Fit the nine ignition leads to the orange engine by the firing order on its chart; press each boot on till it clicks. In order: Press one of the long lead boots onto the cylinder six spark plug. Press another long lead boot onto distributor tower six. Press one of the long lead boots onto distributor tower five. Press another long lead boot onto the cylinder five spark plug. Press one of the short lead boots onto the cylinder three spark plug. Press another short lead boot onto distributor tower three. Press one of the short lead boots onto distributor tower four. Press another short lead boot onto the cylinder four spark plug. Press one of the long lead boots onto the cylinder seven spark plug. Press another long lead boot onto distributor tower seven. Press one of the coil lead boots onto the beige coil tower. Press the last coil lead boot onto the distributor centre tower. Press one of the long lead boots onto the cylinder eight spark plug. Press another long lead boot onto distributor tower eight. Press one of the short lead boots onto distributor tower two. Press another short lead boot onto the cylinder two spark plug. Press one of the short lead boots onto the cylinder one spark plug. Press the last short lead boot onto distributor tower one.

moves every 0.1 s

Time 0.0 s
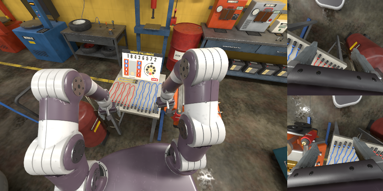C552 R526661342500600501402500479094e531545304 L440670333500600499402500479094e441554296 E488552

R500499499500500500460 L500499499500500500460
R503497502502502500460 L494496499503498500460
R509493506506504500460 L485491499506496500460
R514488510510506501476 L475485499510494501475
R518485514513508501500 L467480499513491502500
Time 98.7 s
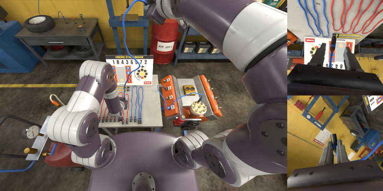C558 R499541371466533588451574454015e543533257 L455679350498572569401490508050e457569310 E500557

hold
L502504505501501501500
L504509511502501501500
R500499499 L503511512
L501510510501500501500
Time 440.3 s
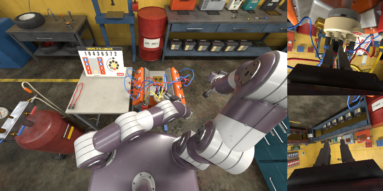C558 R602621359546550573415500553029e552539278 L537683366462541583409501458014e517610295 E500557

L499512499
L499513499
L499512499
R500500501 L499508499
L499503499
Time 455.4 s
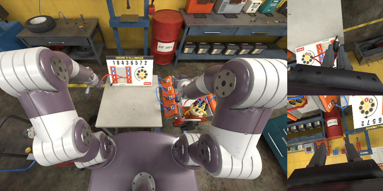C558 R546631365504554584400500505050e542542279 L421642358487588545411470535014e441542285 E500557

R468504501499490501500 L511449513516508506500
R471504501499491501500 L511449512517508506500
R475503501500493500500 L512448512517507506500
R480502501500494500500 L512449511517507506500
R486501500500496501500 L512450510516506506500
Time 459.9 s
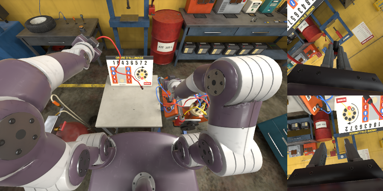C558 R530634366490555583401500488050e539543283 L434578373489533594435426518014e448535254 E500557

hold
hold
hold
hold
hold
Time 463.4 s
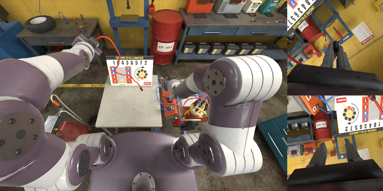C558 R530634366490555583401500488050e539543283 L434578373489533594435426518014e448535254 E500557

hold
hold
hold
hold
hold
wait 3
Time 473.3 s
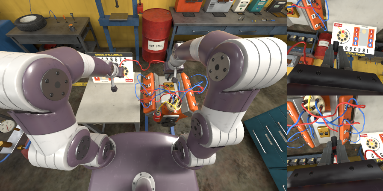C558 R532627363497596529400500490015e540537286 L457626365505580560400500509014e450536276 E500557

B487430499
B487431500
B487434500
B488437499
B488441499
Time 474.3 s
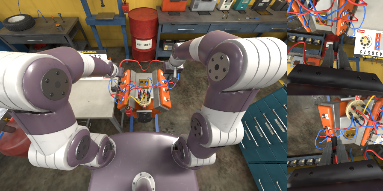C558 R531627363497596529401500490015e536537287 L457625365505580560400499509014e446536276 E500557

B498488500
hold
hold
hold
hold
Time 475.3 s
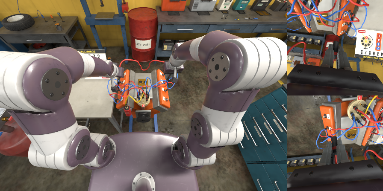C558 R532627363497596529401500490015e539537287 L457626365505580560400499509014e449537276 E500557

hold
R501499499 L502500498500501500500
R508501499500501500500 L514503498500505501500
R515503499501502499500 L527507497499510503500
R523505500501502499500 L540510496498515504500
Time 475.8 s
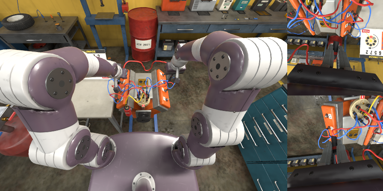C558 R536628363498595530400501492015e540537287 L464628365508581558402496519014e450537277 E500557

R528506500501503499500 L548513495498518504500
R531507501501504498500 L553515495499519504500
R533508500501504497500 L554515494499519504500
R533507500502504497500 L554515494499520504500
R533507500502504498500 L555515493499520505500
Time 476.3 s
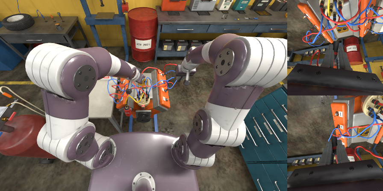C558 R552632364503595532400504498015e544538289 L490636363520584551415489551014e457540285 E500557

R533508500501503498500 L556515493499519505500
R534508500501503497500 L557516493499519504500
R533507501501504497500 L557517493499519504500
R533507501501504497500 L557517493500519505500
R533507501501503497500 L556517493500519505500
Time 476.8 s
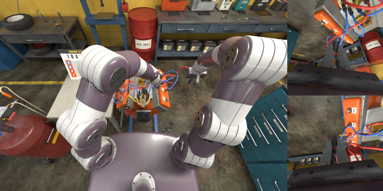C558 R568636365508594532400507504015e550540293 L516644362526587543435483574014e472547294 E500557

R532507500500503497500 L555518494500518504500
R532508500500503497500 L552522496500517504500
R532508501501502497500 L547529499500516504500
R532507501501502497500 L539537503500514504500
R532507501500502497500 L531544506501511504500
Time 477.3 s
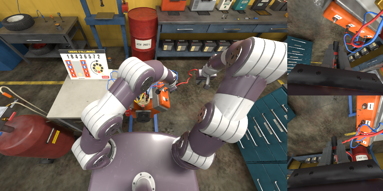C558 R588642366514594532401511509015e557544297 L544661362528590533464478591014e488562303 E500557

R532507501500502497500 L524548509501509504500
R532507500501502497500 L520550511501508503500
R532506500501502497500 L518551512501506502500
R532506500500501497500 L516551512501504501500
R529507500500501497500 L514551512
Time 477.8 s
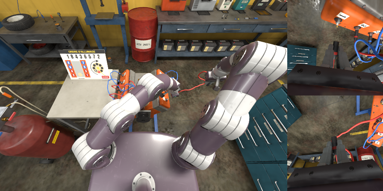C558 R605646367519593532402516511015e565549301 L554688368526592530475476594014e500588312 E500557

R525506500 L512550512
R519504500500501498500 L508541511
R513502500 L504530509501499499500
R507500499 L501516505
hold
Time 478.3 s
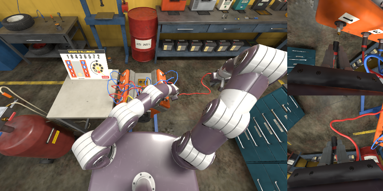C558 R613648367521593531402518512015e570552303 L557705373526592531475476594014e503610315 E500557

hold
R498498499
L499499499
hold
R498498499
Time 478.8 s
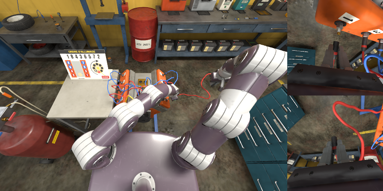C558 R614648367521593531402518512015e570552303 L558705373526591531474476594014e503610315 E500557

R497498499 L498499499
hold
hold
hold
L495501499
L490503499
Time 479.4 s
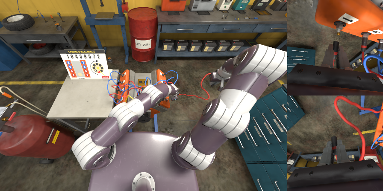C558 R613648367521593531402518512015e570552303 L557705373526591531474476594014e503610316 E500557

L489505499499500500500
L491505499
L493504499
L494503499
L495502499
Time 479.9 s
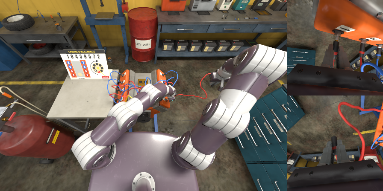C558 R613648367521593531402518512015e570552303 L553708373526592530474477594014e501610317 E500557

hold
hold
L495503499
L492506499
L490509499
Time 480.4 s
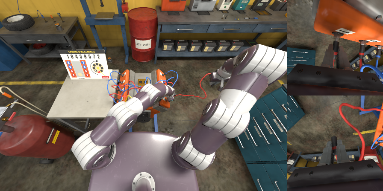C558 R613648367521593531402518512015e570552303 L552709373527592530474477594014e500610317 E500557

L489509499
hold
hold
L497502499
L500498499
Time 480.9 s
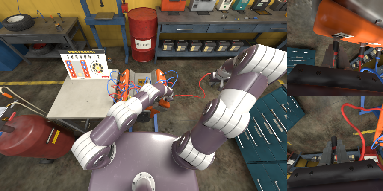C558 R613648368521593531402518512015e569552304 L550710373527591530474477594014e499610318 E500557

L501498499
hold
L500497500
hold
L500497500501500500518
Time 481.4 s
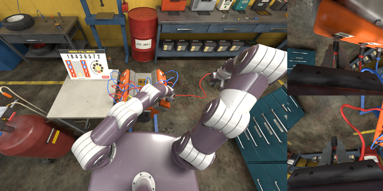C558 R613648367521593531402518512015e570552303 L551710373526592530474477594014e501611317 E500557

hold
hold
hold
L498498498
L496492496
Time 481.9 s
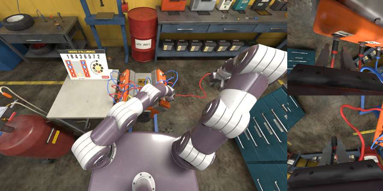C558 R613648367521593531402518512015e570552303 L551710373526592530474476594032e501610317 E500557

L495484493
L494476490
L494472487
L496466484
L497462482500499499497
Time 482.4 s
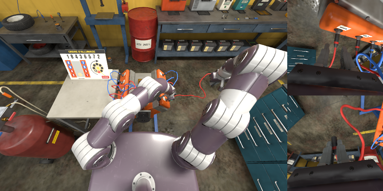C558 R613648367521593531402518512015e570552303 L549695367526591531474476593032e500595314 E500557

L498455486500498498500
L499451490499498498500
L499450491499498498500
L500449492500497498500
L499449493500497497500
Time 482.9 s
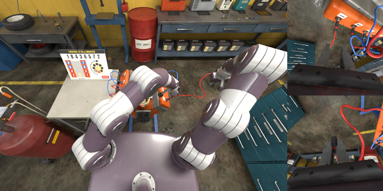C558 R613648367521593531402518512015e570552303 L549672363529590532469477592029e495574307 E500557

L497449494500497497500
L492449495500496497500
L487450497500495497500
L478455501500493497500
L470460505500491497500
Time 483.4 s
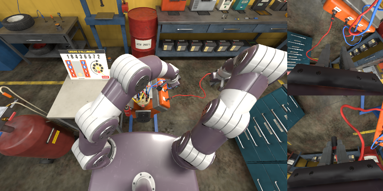C558 R613648367521593531402518512015e570552303 L542645362531588536458478588029e485557299 E500557

L462469509500489497500
R496498498501500499500 L456477513500488497500
R486498493502500499500 L452485515500487498500
R472499488503499499500 L450489516500486498500
R460499483505499500500 L449492516501485497500
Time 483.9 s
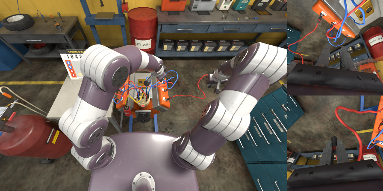C558 R606648364522591535403519512015e566549301 L519635369527586543438481576029e472548295 E500557

R452498480506498500500 L449493517501485497500
R449498478506497500500 L449494517501485498500
R448499478506496501500 L449494517501485498500
R447499479506495501500 L449495515501485498500
R446499480506494501500 L449494514502484497500
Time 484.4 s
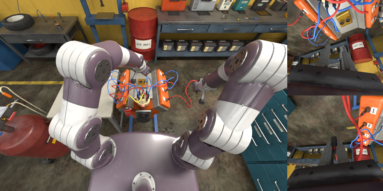C558 R580648353520586547402518508015e555542290 L493633378519584551419484557029e462545295 E500557

R445499480506493502500 L447494511502484497500
R444499480507492503500 L446494507502484498500
R443499479507490503500e481496480 L446494503502484498500
R444500480507489504500e484499481 L446494500502484498500e484493494
R444503482506487505500e487502486 L446495496502485498500
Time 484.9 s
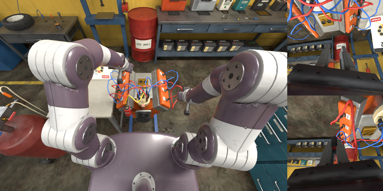C558 R552648343508580560401514495015e545539280 L466630380508581558406487531029e454542292 E500557

R443506485506485506500e489506493 L447494493502485498500e491496494
R443514490506483507500 L447495489502484498500
R445519496505483508500 L447494487502484498500
R448525501505484509500 L446495486502484498500
R450529505504486508500 L446494486502483498500
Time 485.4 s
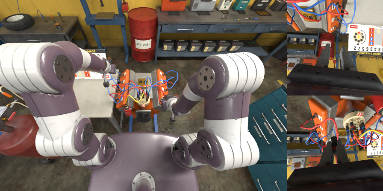C558 R524657340482573566405504469015e538545288 L440628374495579562401491504029e447538285 E500557

R453531508503488507500 L446495486502483498500
R457531508502489505500 L446494485502483498500
R463528508502492503500 L446494484503483499500
R468525509 L446493483503483499500
R471522510 L446493482503483499500
